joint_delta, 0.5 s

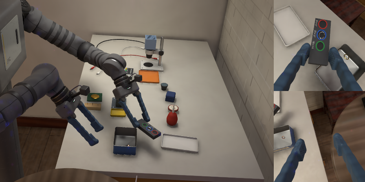R joints 73 74 -76 144 -163 98 46, 473 -300 184, 63 -6 -77, -9 -100 1, 60. L joints 53 15 -60 95 -163 77 -3, 626 -90 99, 51 -49 -71, -72 -70 -3, 39. Camera 610 -1240 944, -1 85 -52, 100 5 7

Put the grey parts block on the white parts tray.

R500499500499500500500500 L719424220327476471971491
